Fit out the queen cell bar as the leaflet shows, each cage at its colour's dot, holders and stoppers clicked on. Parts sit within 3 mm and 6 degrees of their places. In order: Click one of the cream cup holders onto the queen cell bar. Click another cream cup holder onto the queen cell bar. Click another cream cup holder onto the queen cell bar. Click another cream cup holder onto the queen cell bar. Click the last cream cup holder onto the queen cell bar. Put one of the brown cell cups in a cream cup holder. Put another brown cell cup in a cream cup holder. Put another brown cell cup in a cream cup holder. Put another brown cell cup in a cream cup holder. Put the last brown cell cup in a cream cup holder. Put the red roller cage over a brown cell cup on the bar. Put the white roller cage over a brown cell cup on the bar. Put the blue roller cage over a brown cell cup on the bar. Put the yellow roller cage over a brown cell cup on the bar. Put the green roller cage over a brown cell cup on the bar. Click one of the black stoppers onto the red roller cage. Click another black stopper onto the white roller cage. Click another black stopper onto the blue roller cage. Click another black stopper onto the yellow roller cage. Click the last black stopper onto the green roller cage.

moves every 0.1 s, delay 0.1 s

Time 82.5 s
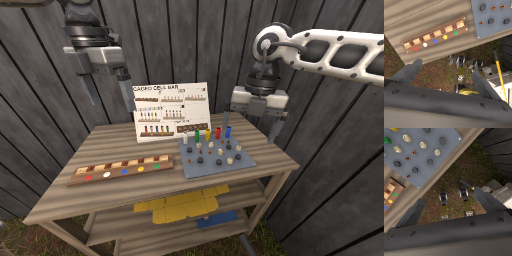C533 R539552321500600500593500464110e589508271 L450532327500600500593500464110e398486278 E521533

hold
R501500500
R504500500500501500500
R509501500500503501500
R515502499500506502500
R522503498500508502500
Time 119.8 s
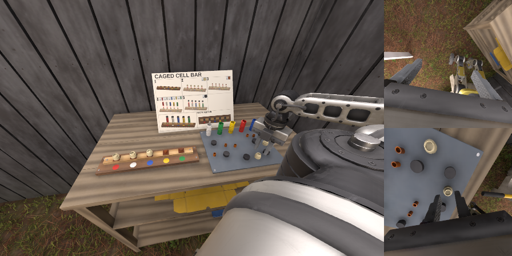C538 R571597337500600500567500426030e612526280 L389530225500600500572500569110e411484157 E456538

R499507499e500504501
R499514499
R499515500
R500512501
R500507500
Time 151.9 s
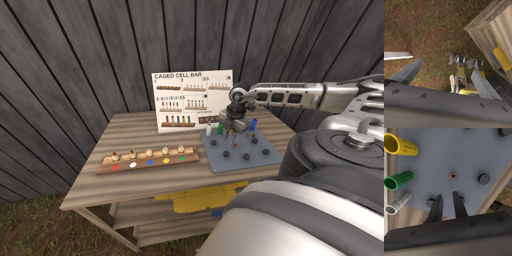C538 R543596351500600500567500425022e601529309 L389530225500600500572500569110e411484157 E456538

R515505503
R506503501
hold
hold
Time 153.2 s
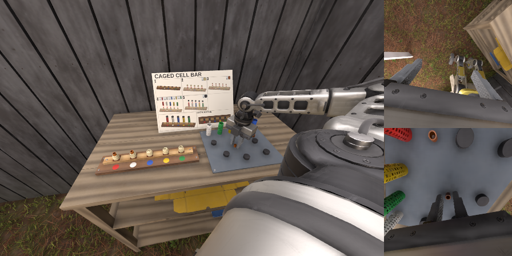C538 R551604352500600500567500425022e603528307 L389530225500600500572500569110e411484157 E456538

R500500500500500500487
hold
hold
hold
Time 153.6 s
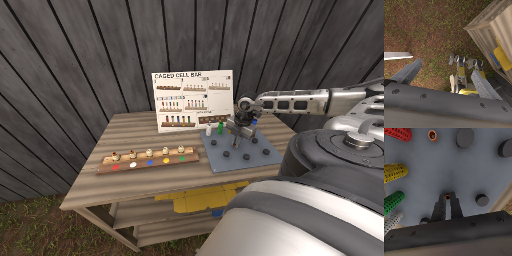C538 R551604352500600500567500425011e603528307 L389530225500600500572500569110e411484157 E456538

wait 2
R494491499
R486483498
R472481495
R461484493
R453486492
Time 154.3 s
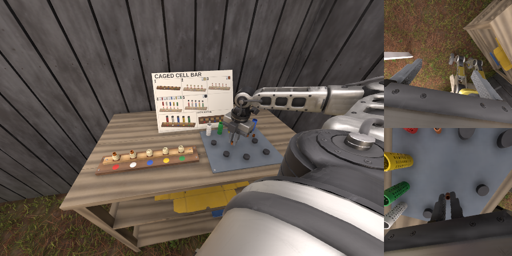C538 R544599351500600500566500425011e601528309 L389530225500600500572500569110e411484157 E456538

R450488492
R448489491
R448491491
R448492491
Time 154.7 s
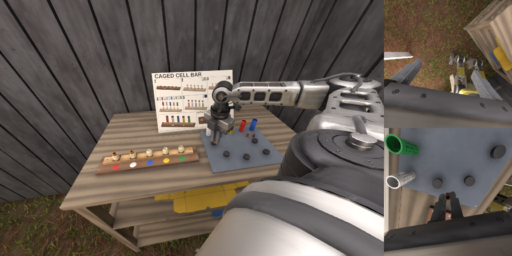C538 R523593348500600500567500425011e590531322 L389530225500600500572500569110e411484157 E456538

R447492491e458502529
R447493491e454499527
R448494491
R448495491
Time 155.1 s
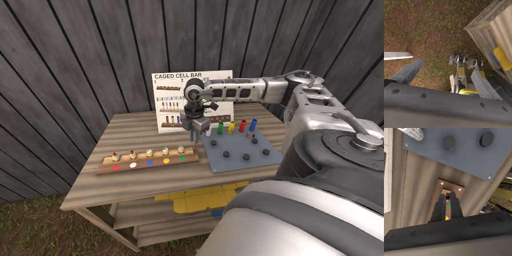C538 R500590344500600500566500425011e572532335 L389530225500600500572500569110e411484157 E456538

R448496491
R447497491
R448498491
R453500492
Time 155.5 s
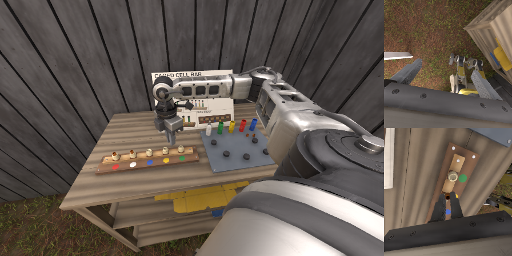C538 R478588340500600500566500425011e549532342 L389529225500600500572500569110e411484157 E456538

R459502493
R470503495
R480504497
R491503499
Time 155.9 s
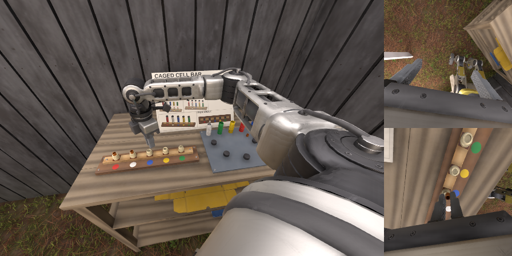C538 R460588337501600500566500425011e532533342 L389529225500600500572500569110e411484157 E456538

hold
R500500500
hold
R500501500
R500505500
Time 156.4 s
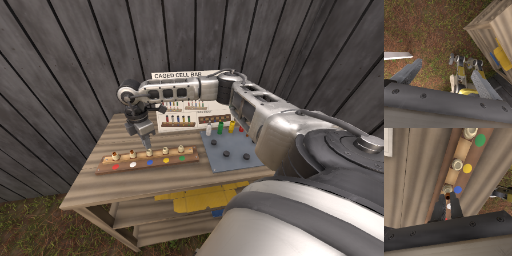C538 R457589337500600500566500425011e529533342 L389529225500600500572500569110e411484157 E456538

R500510501
R500511501
R500509500
R500507499
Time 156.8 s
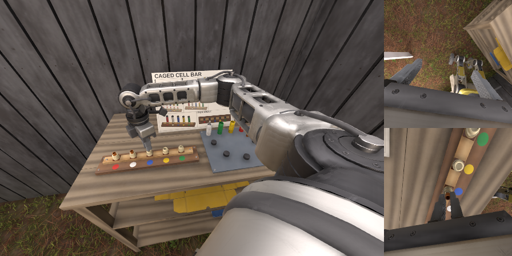C538 R457592337500600500566500425011e529535342 L389529225500600500572500569110e411484157 E456538

R500506500
hold
hold
hold
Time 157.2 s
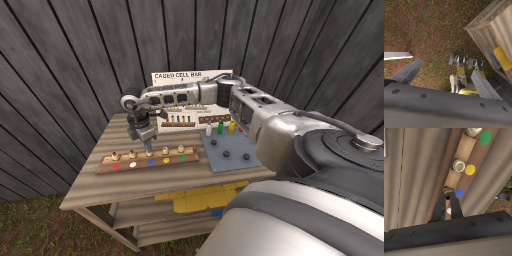C538 R457595337500600500567500425011e529536342 L389529225500600500572500569110e411484157 E456538

R500500500500500500511
hold
hold
hold
R502496501
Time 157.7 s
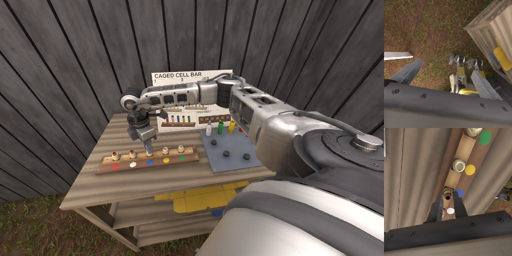C538 R457595337500600500567500425022e529536342 L389529225500600500572500569110e411484157 E456538

R507487502
R519484505
R534488510
R544493514
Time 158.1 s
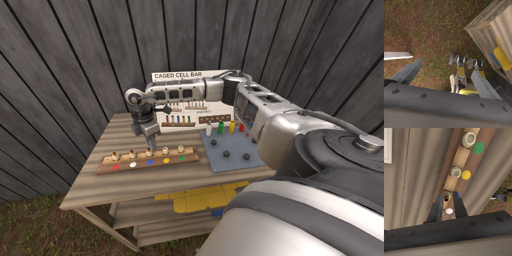C538 R463590339500600500567500425022e533534342 L389530225500600500572500569110e411484157 E456538

R549497515
R551499515
R552501515e549494490
R552501515
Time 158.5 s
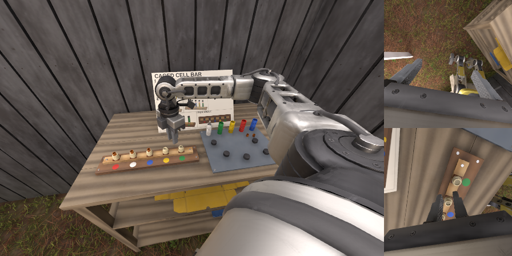C538 R485589345500600500567500425022e554533341 L389529225500600500572500569110e411484157 E456538

R552502515
R552503515
R551503515
R551503515
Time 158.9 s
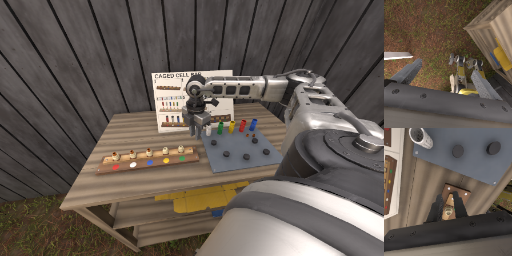C538 R507590352500600500567500425022e575532334 L389530225500600500572500569110e411484157 E456538

R551504515
R551504515
R551505515
R551505515
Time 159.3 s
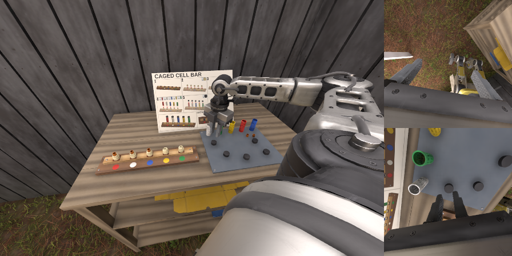C538 R529591358500600500567500425022e590531323 L389530225500600500572500569110e411484157 E456538

R552506515
R551506516
R551507515e514500482
R548508514e511501485
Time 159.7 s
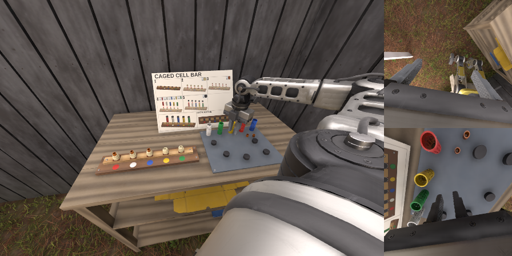C538 R552594364500600500567500425022e599528312 L389530225500600500572500569110e411484157 E456538

R543508513e508500488
R534507510e505500493
R524506507
R514504505
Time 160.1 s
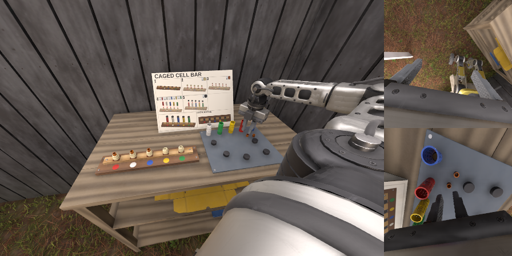C538 R569597369500600500566500425022e602529307 L389530225500600500572500569110e411484157 E456538

R506502502
hold
hold
R500507500
R500514500
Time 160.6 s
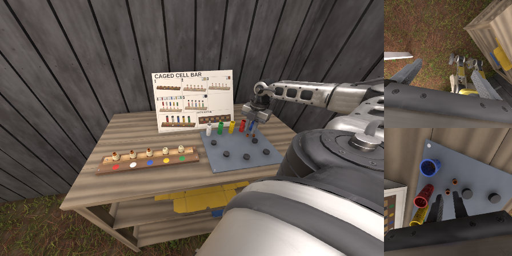C538 R571598370500600500567500425022e603529307 L389530225500600500572500569110e411484157 E456538

R500514500
R499511500
R500507500
R500503500
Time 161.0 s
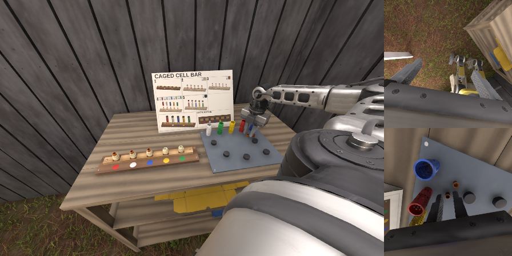C538 R571604370500600500567500425022e602529308 L389530225500600500572500569110e411484157 E456538

R500501500
R500500500500500500487
R500500500
hold
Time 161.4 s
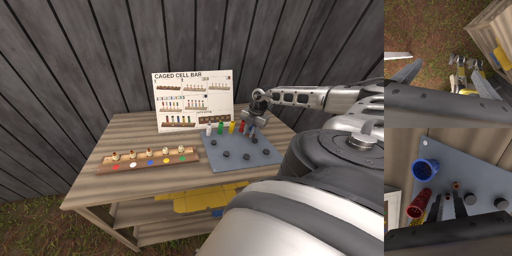C538 R571604370500600500566500425014e602529308 L389530225500600500572500569110e411484157 E456538

hold
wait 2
R494491498
R487483496
R475482492
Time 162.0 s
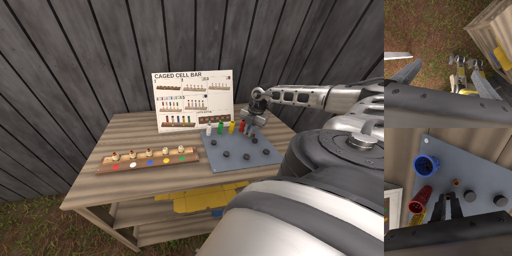C538 R569602369500600500567500425011e602529308 L389530225500600500572500569110e411484157 E456538

R464485489
R456487487
R453488485
R452490484
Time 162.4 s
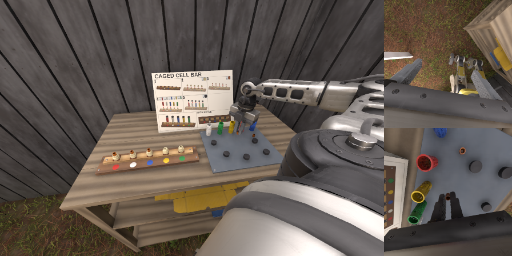C538 R553595365500600500566500425011e601529310 L389530225500600500572500569110e411484157 E456538

R451492485
R451493485
R451493484
R451493484
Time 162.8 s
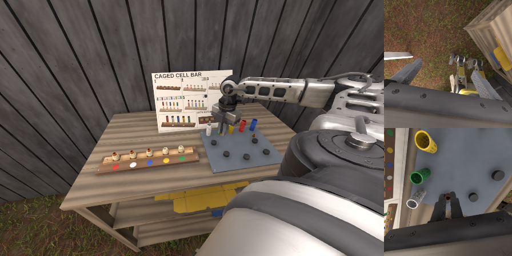C538 R532592358500600500566500425011e594530318 L389530225500600500572500569110e411484157 E456538

R451494485
R452495485
R452495484e466501524
R451496484e463499523
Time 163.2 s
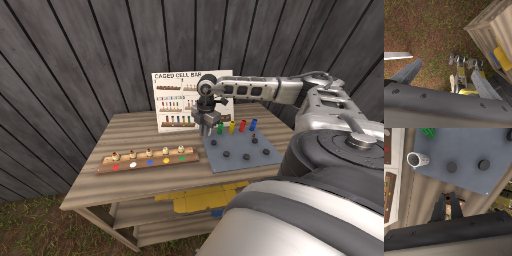C538 R511589351500600500566500425011e582532329 L389530225500600500572500569110e411484157 E456538

R451497485e459499521
R451498485
R452498485
R456500486
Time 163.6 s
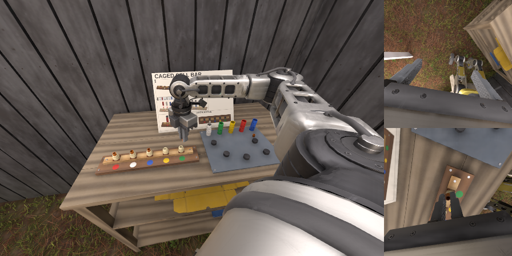C538 R493588346500600500566500425011e564532338 L389530225500600500572500569110e411484157 E456538

R462502488
R472504491
R482504494
R491503497
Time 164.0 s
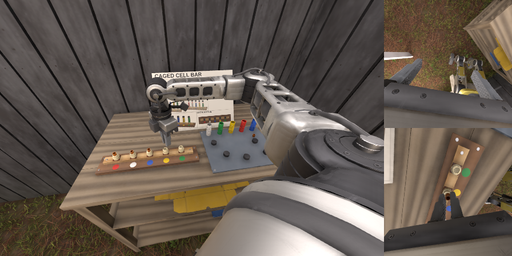C538 R475589340500600500566500425011e548533342 L389530225500600500572500569110e411484157 E456538

hold
hold
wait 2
R500505501
R500510501
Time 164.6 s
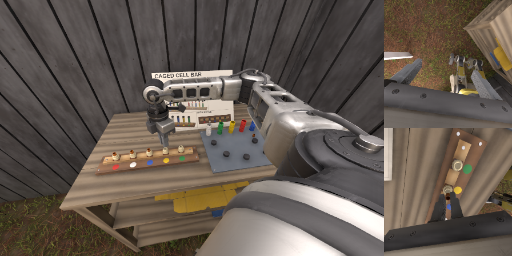C538 R474589340500600500566500425011e546533342 L389530225500600500572500569110e411484157 E456538

R500511501
R500509500
R500507499
R500506500
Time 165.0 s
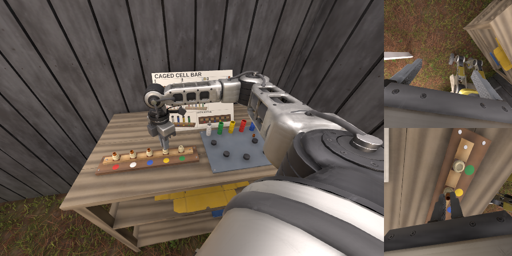C538 R474593340500600500566500425011e546535342 L389530225500600500572500569110e411484157 E456538

R500504500
hold
hold
R500501500500500500511
hold
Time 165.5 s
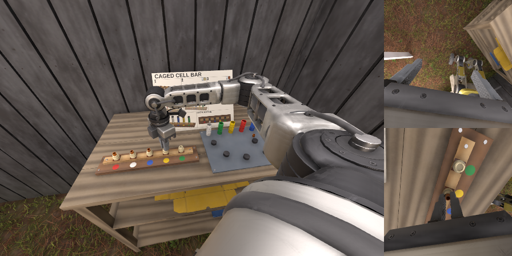C538 R474595340500600500567500425011e546536342 L389530225500600500572500569110e411484157 E456538

hold
hold
R503494501
R508486502
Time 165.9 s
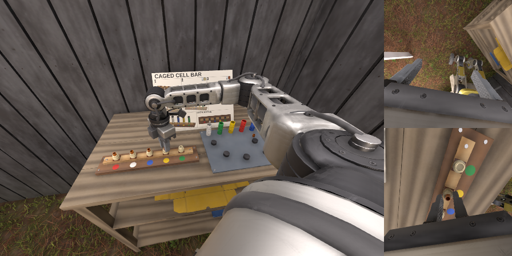C538 R474595340500600500567500425022e546536342 L389530225500600500572500569110e411484157 E456538

R519483506
R534488510
R546494513
R551497515
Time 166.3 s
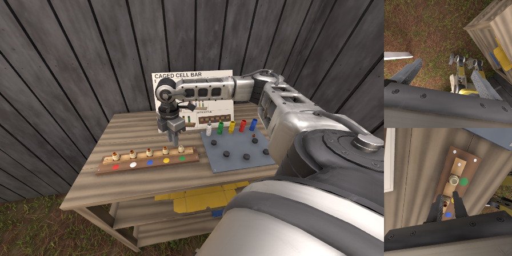C538 R485589343500600500567500425022e554533341 L389530225500600500572500569110e411484157 E456538

R553499515
R553501515
R553502515
R553503515
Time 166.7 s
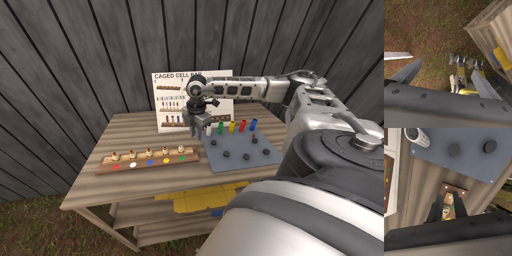C538 R508589349500600500567500425022e575532333 L389530225500600500572500569110e411484157 E456538

R553503515
R552504515
R552504516
R553505516e524497475
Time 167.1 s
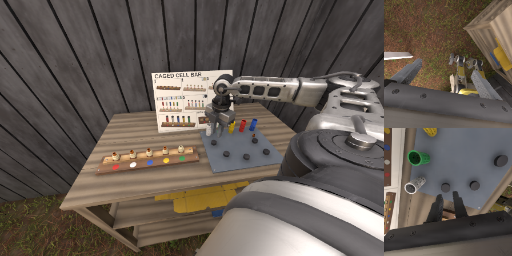C538 R530591356500600500567500425022e591530321 L389530225500600500572500569110e411484157 E456538

R553505515e521499476
R553506515e517499477
R552507515e514498480
R552508515e511499483
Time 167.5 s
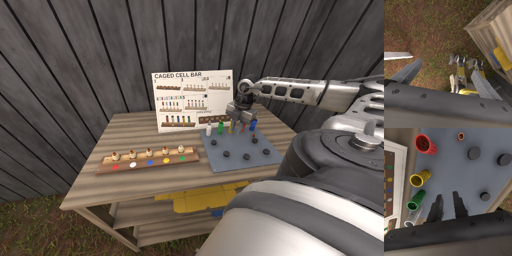C538 R551592362499600500566500425022e600529310 L389530225500600500572500569110e411484157 E456538

R549507515
R545508513
R536508510
R525507507
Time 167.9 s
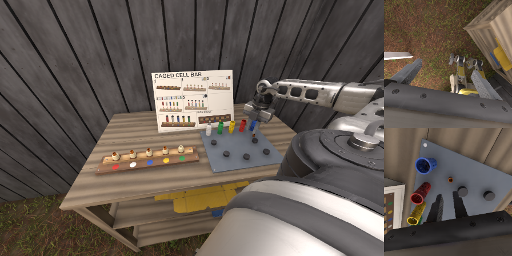C538 R574596368499600500566500425022e604528304 L389530225500600500572500569110e411484157 E456538

R514504504
hold
R501500500
R500500500
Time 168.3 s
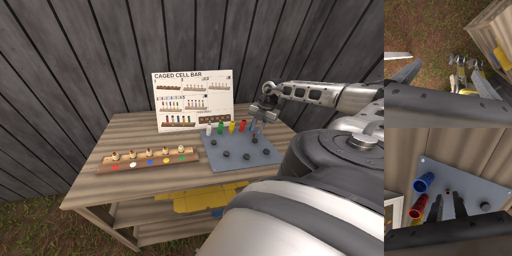C538 R579598370500600500567500425022e604528304 L389530225500600500572500569110e411484157 E456538

hold
R499504500
R499511500
R499514500
R500513500
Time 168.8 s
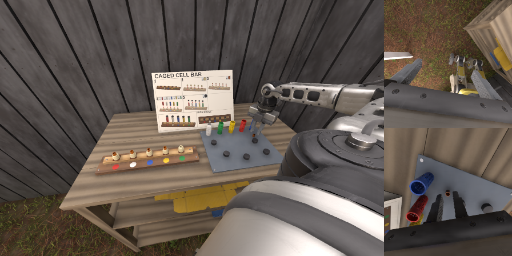C538 R579601370500600500566500425022e604528304 L389530225500600500572500569110e411484157 E456538

R500509500
R499505500
R499502500
hold
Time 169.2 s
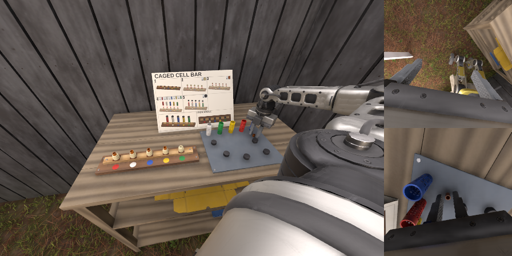C538 R579604370500600500566500425022e604528305 L389530225500600500572500569110e411484157 E456538

hold
R500500500500500500487
hold
hold
hold
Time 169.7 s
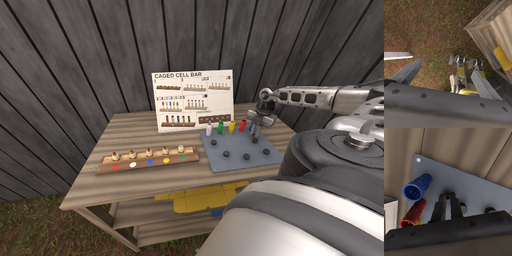C538 R579604370500600500566500425011e604528305 L389530225500600500572500569110e411484157 E456538

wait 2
R496489499
R490479497e503502496
R478476493
R465479489
R456482486
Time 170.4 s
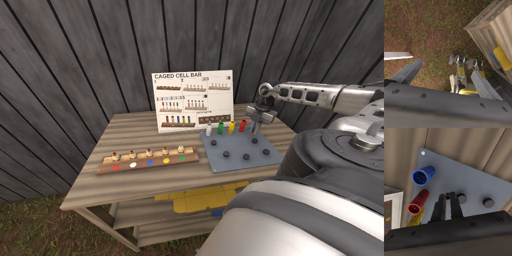C538 R574598368500600500566500425011e604529304 L389530225500600500572500569110e411484157 E456538

R452485485
R450489484
R449491484
R449493484
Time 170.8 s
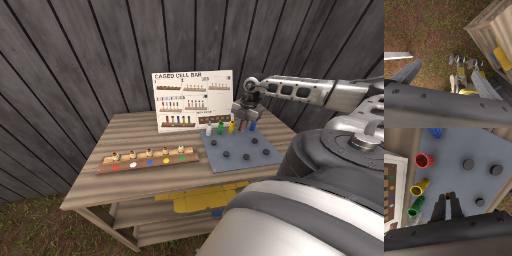C538 R554591362500600500566500425011e602528308 L389530225500600500572500569110e411484157 E456538

R449494484
R449495484
R449496484
R449497484
